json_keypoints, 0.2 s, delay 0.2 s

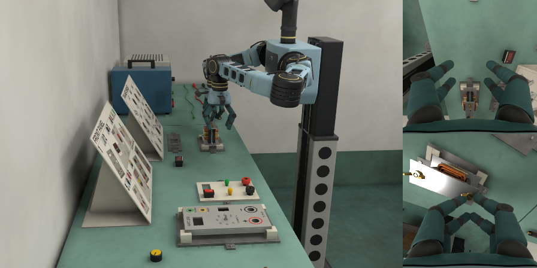R 346 -48 111, 0 0 -100, 41 -91 0, 10, tips 18 -12 131, 19 13 132, -19 6 127, -19 -6 128. L 363 236 161, 0 0 -100, 100 -1 0, 55, tips 19 36 131, 19 -35 131, -19 -35 131, -19 36 131. Base. Camera 582 1778 635, -9 -95 -31, -100 10 1
{"right": {"points": [346.5, -48.3, 231.1, 340.4, -34.9, 111.1, 352.6, -61.8, 111.1], "thumb": [17.9, -12.5, 131.0], "index": [18.6, 13.3, 132.0], "middle": [-18.6, 6.2, 127.4], "ring": [-18.6, -5.5, 127.6]}, "left": {"points": [362.6, 236.1, 281.1, 400.7, 235.8, 161.2, 325.4, 236.3, 161.0], "thumb": [18.6, 36.0, 130.5], "index": [18.6, -35.4, 130.9], "middle": [-18.6, -35.3, 130.7], "ring": [-18.6, 35.8, 131.0]}, "base": [0.0, 0.0, 0.000]}

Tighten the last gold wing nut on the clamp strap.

{"right": {"points": [346.3, -46.7, 230.7, 342.9, -37.4, 110.7, 349.3, -56.3, 110.7], "thumb": [19.7, -6.2, 129.4], "index": [18.6, 2.9, 128.1], "middle": [-18.6, -2.7, 123.2], "ring": [-18.6, 3.3, 123.2]}, "left": {"points": [362.8, 235.9, 281.1, 401.2, 235.7, 161.2, 325.2, 236.2, 160.9], "thumb": [18.6, 36.2, 130.5], "index": [18.6, -35.8, 131.0], "middle": [-18.6, -35.6, 130.7], "ring": [-18.6, 36.4, 131.0]}}
